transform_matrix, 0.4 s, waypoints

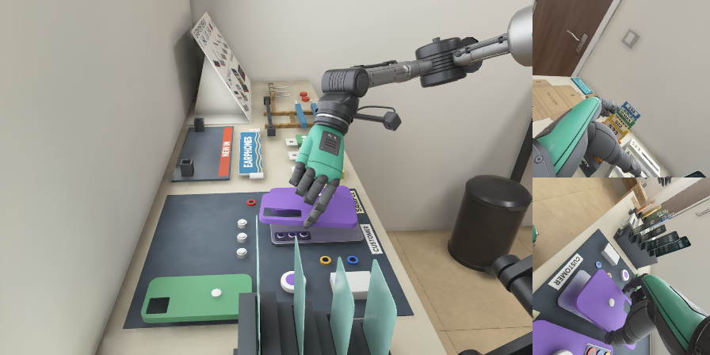R 499 -161 54, 35 -4 -93, 13 99 0, 52, tips 14 0 125, 15 89 126, 6 44 63, -10 43 56, -22 42 51. L 397 436 240, 76 -60 -24, -63 -78 -3, 96, tips 15 12 123, 21 -106 124, 4 -106 125, -13 -107 122, -28 -104 102. Base. Camera 592 375 431, -3 -86 -51, -100 5 -1
right matrix: -0.926 0.126 0.355 0.499 0.119 0.992 -0.043 -0.161 -0.357 0.002 -0.934 0.054; gripper: 0.052; thumb: 0.014 0.000 0.125; index: 0.015 0.089 0.126; middle: 0.006 0.044 0.063; ring: -0.010 0.043 0.056; little: -0.022 0.042 0.051
left matrix: 0.171 -0.627 0.760 0.397 -0.177 -0.779 -0.602 0.436 0.969 -0.031 -0.244 0.240; gripper: 0.096; thumb: 0.015 0.012 0.123; index: 0.021 -0.106 0.124; middle: 0.004 -0.106 0.125; ring: -0.013 -0.107 0.122; little: -0.028 -0.104 0.102
base: 0.000 0.000 0.000

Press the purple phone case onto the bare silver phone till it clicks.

right matrix: -0.938 -0.013 0.347 0.481 -0.012 1.000 0.004 -0.159 -0.347 0.000 -0.938 0.042; gripper: 0.037; thumb: 0.015 0.018 0.126; index: 0.016 0.072 0.126; ring: -0.010 0.044 0.055
left matrix: 0.172 -0.626 0.760 0.397 -0.177 -0.779 -0.602 0.436 0.969 -0.031 -0.244 0.240
